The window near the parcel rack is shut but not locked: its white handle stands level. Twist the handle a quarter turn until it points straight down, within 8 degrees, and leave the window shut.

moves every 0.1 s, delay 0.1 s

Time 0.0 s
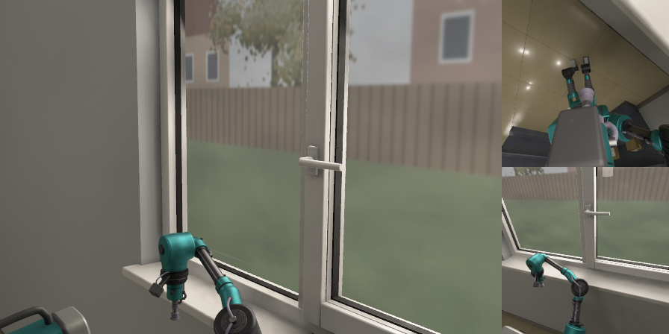C507 R455636567500600500599500489040e496623520

hold
R500498500
R500492499e499492499
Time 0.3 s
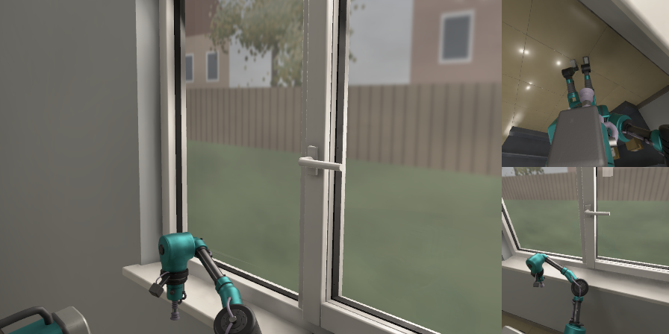C507 R455636567500600500599500489040e496623520

R500484499e499484497
R500479499501500500500e498479497
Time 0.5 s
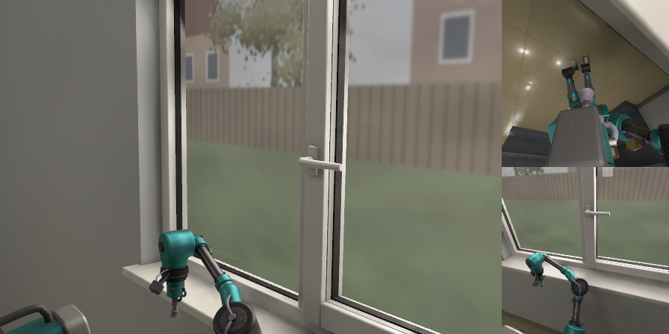C507 R455633566500600500599500489040e495622520

R500475500e496478497
R500475500e495478498
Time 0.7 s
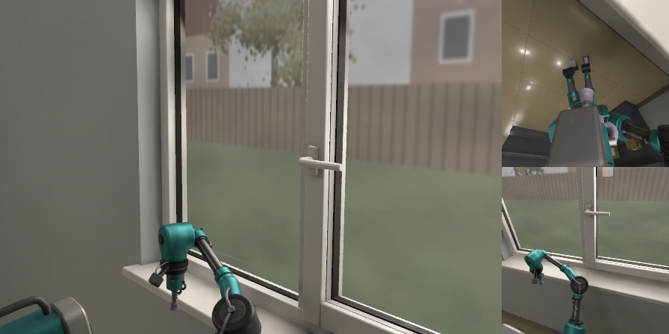C507 R455630566500600501599500489040e495617519

R500478500e497479498
R500478500e497479498
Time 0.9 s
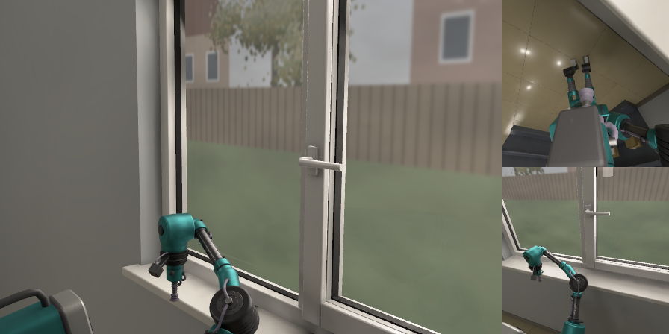C507 R455624566500600501599500489040e494612518

R500480500e498480498
R500480499e498480498
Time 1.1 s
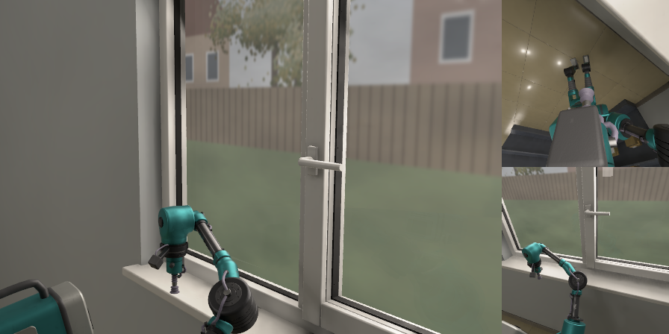C507 R455618566500600501599500489040e493608518

R500479499e498479498
R500479500e498479498
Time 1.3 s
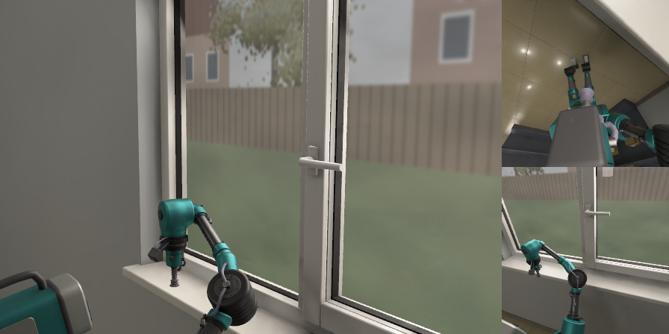C507 R455613566500600501599500489040e493603517

R500479501e498479498
R500481501e498479498
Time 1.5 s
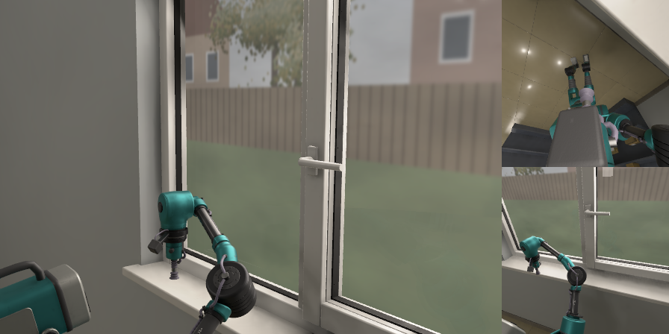C507 R455608566500600501599500489040e492598517

R500485501e499481498
R500493502e500487499
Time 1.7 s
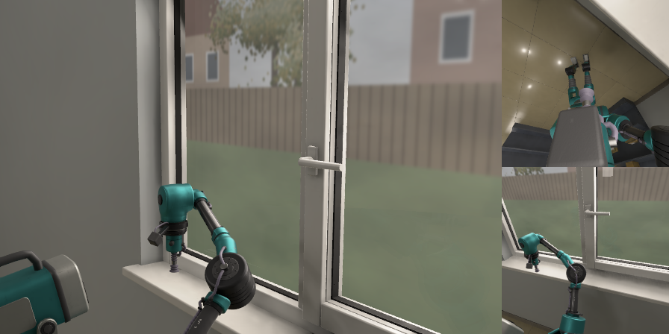C507 R455604566500600501599500489040e492594517

R500500502499500500500
hold
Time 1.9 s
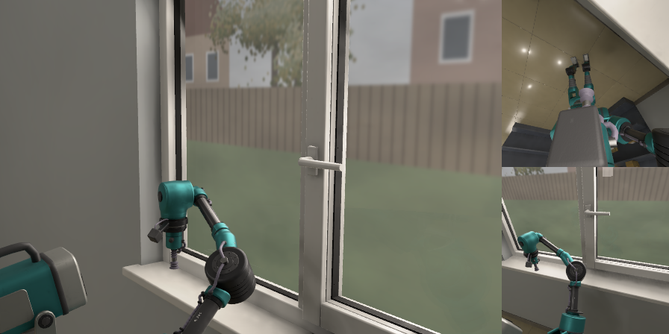C507 R455604567500600501599500489040e492590516

hold
hold
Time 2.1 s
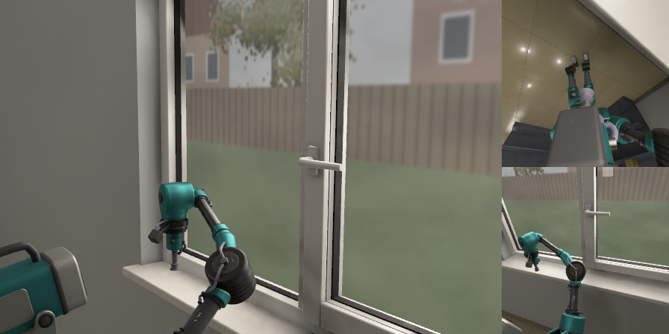C507 R455604567500600500599500489040e492591517

hold
R504495498505502499500
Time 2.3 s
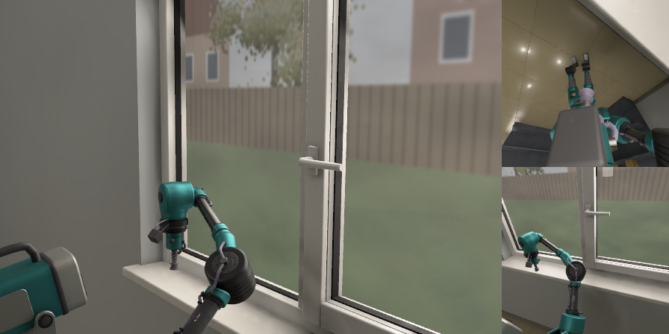C507 R455604567500600500599500489040e492591517

R509491495509504498500
R514488491513505497500
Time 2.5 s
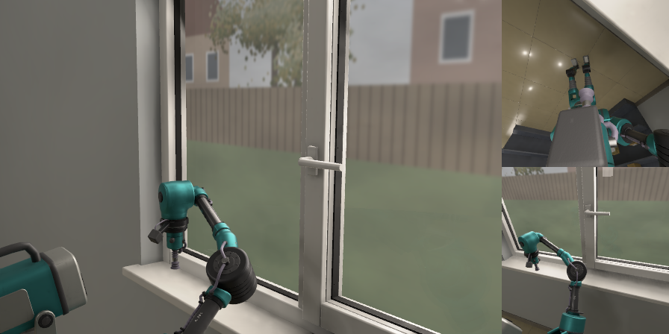C507 R456603566501600504599499487040e492590516

R516485490515506495500
R518482488518508495500
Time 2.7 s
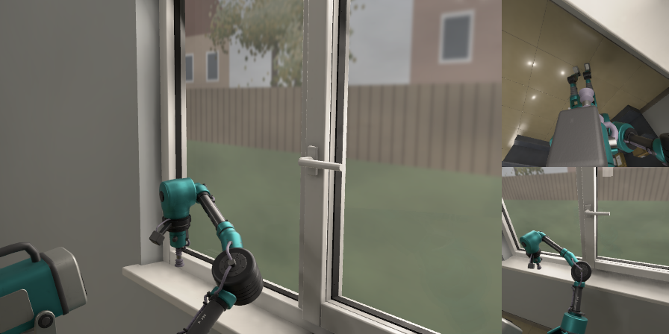C507 R459600564504599515599498483040e496589512

R521480486521509494500
R524478483523509493500e521501472
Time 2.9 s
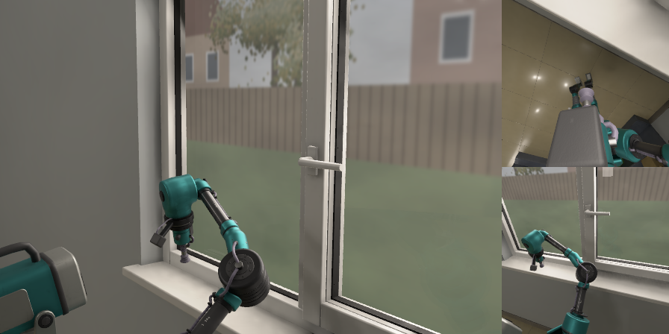C507 R463596561510595528597497476040e499588506

R524477481523509493500e521506476
R525476480524510494500e519508477
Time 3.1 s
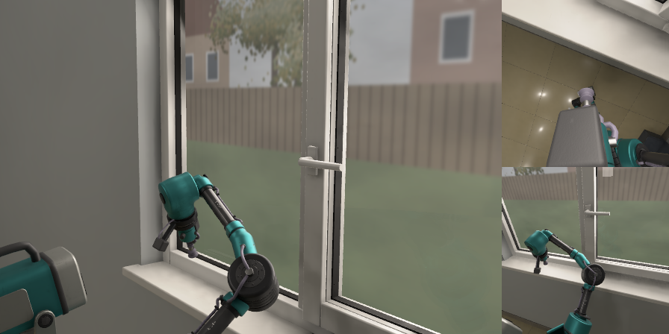C507 R467592559516590540596496471040e504588500

R526475480524511494500e517511480
R526474478524510493500e516512483
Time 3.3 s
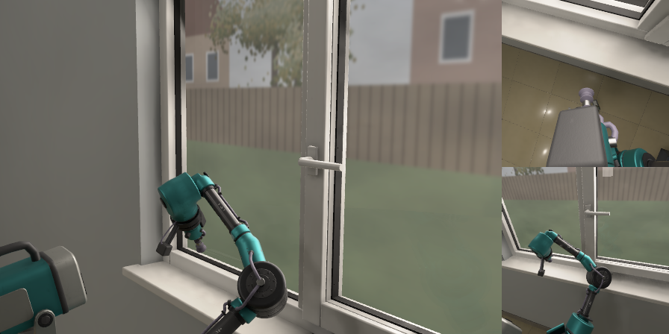C507 R474586553525578558592498461040e508590495

R526474478524510493500e515513485
R527474478524511493500e514513485
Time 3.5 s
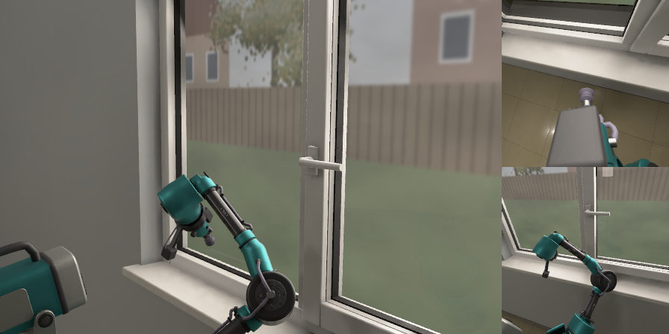C507 R480580548534564569589501455040e512593491

R528474477524511493500e512514485
R529472475524510493500e512515485
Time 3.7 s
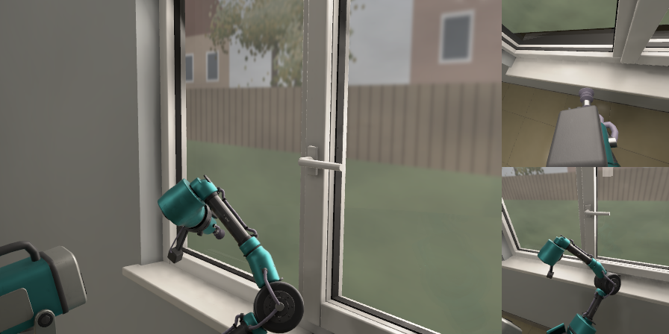C507 R486574543543549576585506448040e515596487

R530471475524510493500e511516487
R531469475524510493500e510516490
